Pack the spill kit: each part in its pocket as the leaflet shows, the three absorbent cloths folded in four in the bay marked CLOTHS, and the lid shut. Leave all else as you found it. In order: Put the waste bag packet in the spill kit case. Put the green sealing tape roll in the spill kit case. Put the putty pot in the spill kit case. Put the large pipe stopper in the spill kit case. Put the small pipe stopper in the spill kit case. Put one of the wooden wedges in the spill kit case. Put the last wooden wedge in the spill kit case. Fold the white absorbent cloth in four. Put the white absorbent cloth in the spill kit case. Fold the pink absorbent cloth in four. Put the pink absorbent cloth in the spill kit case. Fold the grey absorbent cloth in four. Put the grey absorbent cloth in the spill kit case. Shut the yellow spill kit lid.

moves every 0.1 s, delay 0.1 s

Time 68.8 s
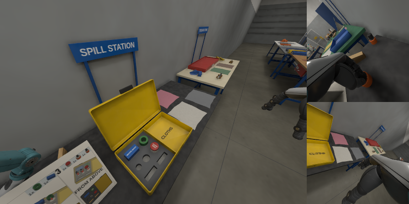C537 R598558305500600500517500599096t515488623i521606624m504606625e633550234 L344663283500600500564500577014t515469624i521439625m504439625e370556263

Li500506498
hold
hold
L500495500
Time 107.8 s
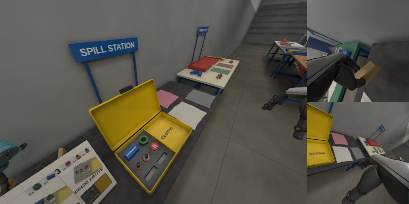C537 R598558305500600500517500599096t515488623i521606624m504606625e633550234 L339641280512596474591500541018t515470624i521437625m505436625e366544251

L528491542500517500500
L528489540500517500500
L528487537500517500500
L528484532500518500500
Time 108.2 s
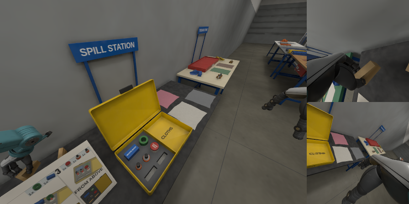C537 R598557305500600500517500599096t515488623i521606624m504606625e633550234 L350637298505596471599500517018t515470624i521437625m505436625e368547257

L526481528500518500500
L525479523500517500500
L524477520500517500500
L523475515500518500500
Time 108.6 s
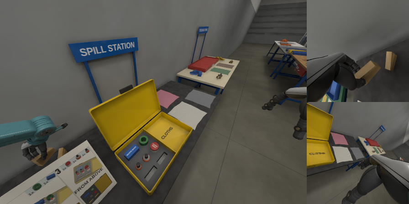C537 R598557305500600500517500599096t515488623i521606624m504606625e633550234 L362629310497596471600500491018t515470624i521437625m505436625e369547261

L522473512500518500500
L521472509500517500500
L521471509500517499500
L521471508500517499500
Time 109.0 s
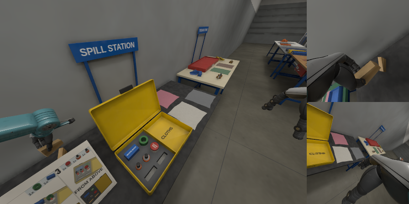C537 R598557305500600500517500599096t515488623i521606624m504606625e633550234 L371618316489596473594501465018t515470624i521437625m505436625e368545259

L521471508500518500500
L521471508499518500500
L521471509499517500500
L521471508500517500500
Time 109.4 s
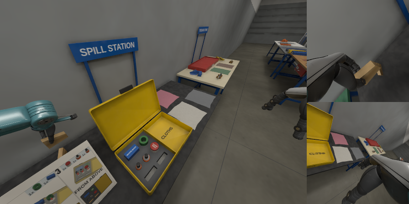C537 R598558305500600500517500599096t515488623i521606624m504606625e633550234 L380605319483596477581500442018t515470624i521437625m505436625e367543257

L521471508500518500500
L521471508500518500500
L521471509500517500500
L521472509500517500500
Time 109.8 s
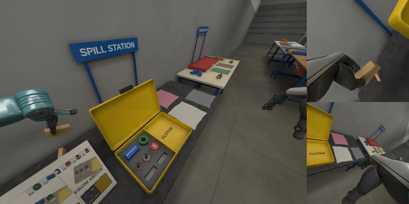C537 R598557305500600500517500599096t515488623i521606624m504606625e633550234 L388592323477596482563501423018t515470624i521437625m505436625e367542257

L521472508500517499500
L520471508500517499500
L521471508500518500500
L525473508500518500500
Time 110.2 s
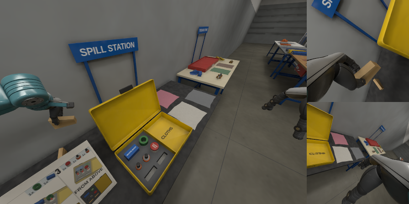C537 R598558305500600500517500599096t515488623i521606624m504606625e633550234 L397580327474596488542501409018t515470624i521437625m505436625e368541259

L531476508499517500500
Re500499500 L539485508499515500500e510495527
L546495508500511500500e514495533
L548507506501506500500e518498538
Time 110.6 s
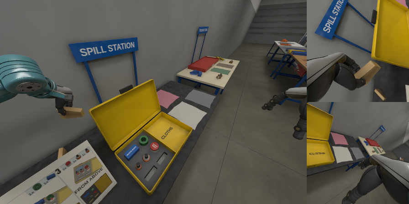C537 R598558305500600500517500599096t515488623i521606624m504606625e633550234 L410571331471596495518500402018t515470624i521437625m505436625e371540267

L547517504e521502539
L545523503500499500500
L543527501500497499500
L543529501500496499500
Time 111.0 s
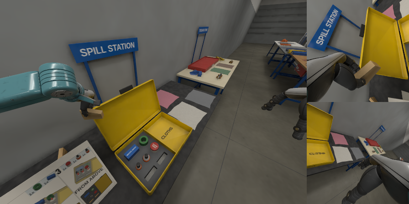C537 R598558305500600500517500599096t515488623i521606624m504606625e633550234 L430577333470595497513501401018t515470624i521437625m505436625e380541284

L543528501500495500500e537502537
L543528501500495500500e539493534
L543527501500496500500e541490531
L542529499500495499500e545489528
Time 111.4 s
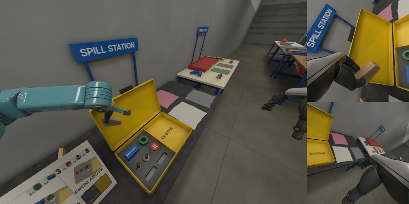C537 R598558305500600500517500599096t515488623i521606624m504606625e633550234 L449589333471596495520501402018t515470624i521437625m505436625e395542300

L541529498500494499500e550489525
L540529495500493499500e552489521
L539530490500491500500e555492518
L536531484500489500500e558494513
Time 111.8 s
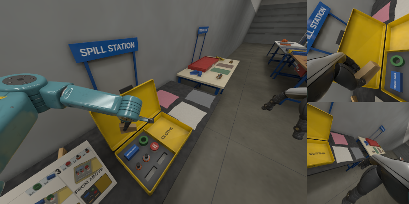C537 R598558305500600500517500599096t515488623i521606624m504606625e633550234 L467602332472596492528500404018t515470624i521437625m505436625e416538311

Re500500500 L533531480500487499500e556499509
L529530475500485499500e553503504
Re500504502 L525531470500484500500t503481493m499507498e548513501
L522528469500483499500e538520499
